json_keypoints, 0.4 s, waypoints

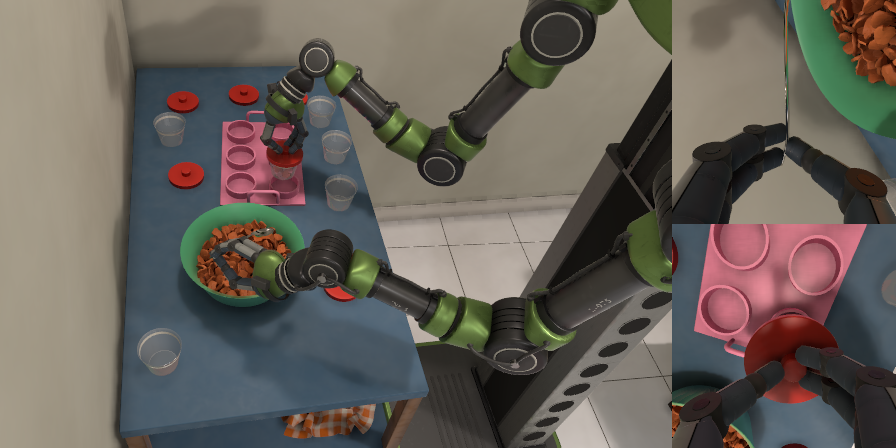R 516 -414 923, 0 0 -100, -94 -34 0, 10, tips 0 -8 143, 12 18 146, -12 19 145. L 670 -83 957, 74 -63 -22, 10 43 -90, 0, tips 0 8 144, 12 -5 146, -12 -5 146. Base. Camera 674 610 1839, -20 -64 -75, -98 18 11
{"right": {"points": [515.3, -413.9, 1042.6, 529.5, -408.7, 922.6, 501.7, -418.8, 922.5], "thumb": [0.0, -8.1, 143.1], "index": [11.5, 18.1, 145.6], "middle": [-11.5, 19.0, 145.4]}, "left": {"points": [581.2, -6.8, 984.1, 671.2, -78.4, 948.5, 669.3, -87.0, 966.5], "thumb": [0.0, 8.5, 144.0], "index": [11.5, -5.0, 145.6], "middle": [-11.5, -5.5, 145.6]}, "base": [0.0, 0.0, 0.000]}

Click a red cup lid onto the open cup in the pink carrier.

{"right": {"points": [513.4, -415.0, 1027.8, 522.8, -411.4, 907.8, 504.0, -418.2, 907.8], "thumb": [0.0, 15.9, 128.1], "index": [11.5, -5.9, 135.6], "middle": [-11.5, -4.3, 135.9]}, "left": {"points": [581.1, -6.7, 984.3, 671.0, -78.3, 948.5, 669.1, -86.9, 966.5], "thumb": [0.0, -14.8, 131.7], "index": [11.5, 17.6, 131.9], "middle": [-11.5, 19.0, 130.9]}}
